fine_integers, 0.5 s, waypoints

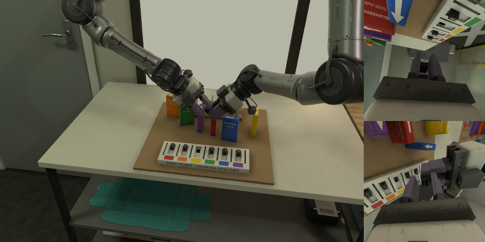R 120 -47 176, -40 58 -71, -41 58 70, 30. L 102 -21 155, 40 -58 -71, 82 57 0, 19. Base. Camera 887 405 692, -69 -49 -54, -57 82 -1
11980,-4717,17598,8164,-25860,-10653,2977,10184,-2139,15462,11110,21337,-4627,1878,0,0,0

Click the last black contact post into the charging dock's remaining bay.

11912,-4619,17499,8173,-25860,-10659,0,10212,-2139,15464,11109,21333,-4626,0,2,4,2
